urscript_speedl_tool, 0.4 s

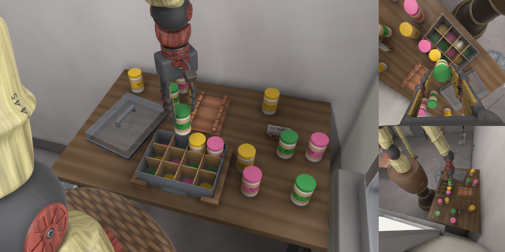R -47 579 616, 1 100 1, -89 1 -45, 47. Base. Camera 766, -3 72 69, 100 4 0

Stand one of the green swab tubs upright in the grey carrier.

speedl(in_tool([-0.003, 0.018, 0.008, 0.01, -0.01, 0.00]), a=5)
rq_move(169)
set_base([0.000, 0.000, 0.000])
